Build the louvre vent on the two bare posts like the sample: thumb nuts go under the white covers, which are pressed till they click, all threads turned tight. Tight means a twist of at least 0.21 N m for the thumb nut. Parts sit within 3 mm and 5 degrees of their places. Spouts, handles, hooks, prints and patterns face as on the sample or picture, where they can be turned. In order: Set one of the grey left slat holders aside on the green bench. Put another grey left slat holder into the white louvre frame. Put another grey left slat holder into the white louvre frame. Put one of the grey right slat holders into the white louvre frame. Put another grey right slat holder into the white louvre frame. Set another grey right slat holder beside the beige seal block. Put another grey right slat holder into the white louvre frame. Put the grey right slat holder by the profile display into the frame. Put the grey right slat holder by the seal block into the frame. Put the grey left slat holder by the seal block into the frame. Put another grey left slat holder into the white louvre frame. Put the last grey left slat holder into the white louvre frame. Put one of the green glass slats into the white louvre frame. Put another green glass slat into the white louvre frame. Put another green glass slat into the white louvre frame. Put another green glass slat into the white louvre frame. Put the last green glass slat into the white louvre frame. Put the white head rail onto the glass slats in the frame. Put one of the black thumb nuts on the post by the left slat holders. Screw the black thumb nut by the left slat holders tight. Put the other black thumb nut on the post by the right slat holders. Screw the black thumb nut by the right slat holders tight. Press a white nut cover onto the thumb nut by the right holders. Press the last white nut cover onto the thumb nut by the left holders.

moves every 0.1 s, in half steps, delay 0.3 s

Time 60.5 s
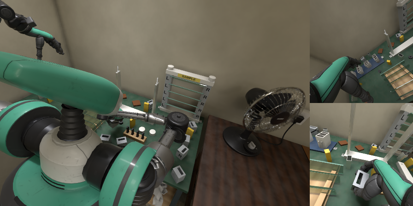C538 R451659409472593523562499578046t515517625i524578625m507578625r490540560l479540554e532617362 L378582430499600500461499408096t515512623i521394624m504394625r487393622l472396602e326590361

R521412554500490500500e507464496
R522412558500490500500r499501499e505464494
R525412559501490502500e499466496
R525412559502490501500e497464497
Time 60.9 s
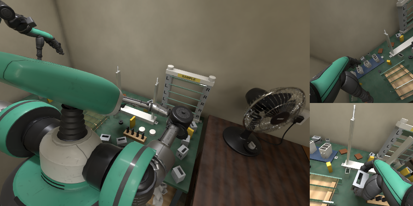C538 R454640416472594521559500581046t515517625i524578625m507578625r490541557l479541552e534609362 L378582430499600500461499408096t515512623i521394624m504394625r487393622l472396602e326590361

R525414559502490499500r500502499
R523412560502490499500
R523414560500490500500
R523414560500492500500
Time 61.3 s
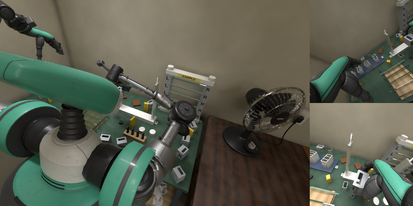C538 R458621428469593518552500585046t515517625i524578625m507578625r490541557l478541551e534601361 L378582430499600500461499408096t515512623i521394624m504394625r487393622l472396602e326590361

R525412559502492499500
R524414557502490499500
R521428548502492501500
R516444537502494501500
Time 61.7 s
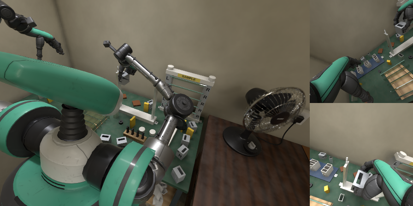C538 R463603441468594515545501589046t515517625i524578625m507578625r490543556l478541551e528594362 L378582430499600500461499408096t515512623i521394624m504394625r487393622l472396602e326590361

R508470520
R502488508
hold
hold
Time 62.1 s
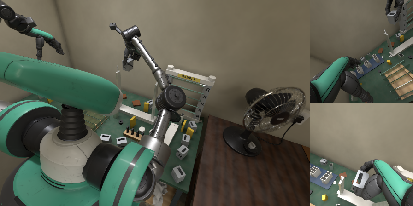C538 R467587451467593513539501592046t515517625i524578625m507578625r490543556l478541551e519586364 L378582430499600500461499408096t515512623i521394624m504394625r487393622l472396602e326590361

R471498509e475484501
R443496520500502500500e444464503
R428496524e426462504
R434502522499502498500e427470500
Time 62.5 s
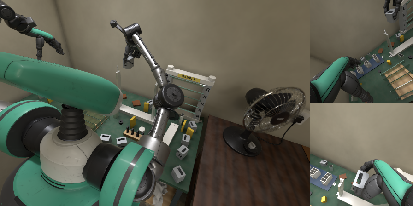C538 R468586453467593514539500592046t515517625i524578625m507578625r490543556l478541551e518586364 L378582430499600500461499408096t515512623i521394624m504394625r487393622l472396602e326590361

R459516515e460486498
R485530507502502499500e501496498
R501544502e526502496
R502548499501500502500e530504497
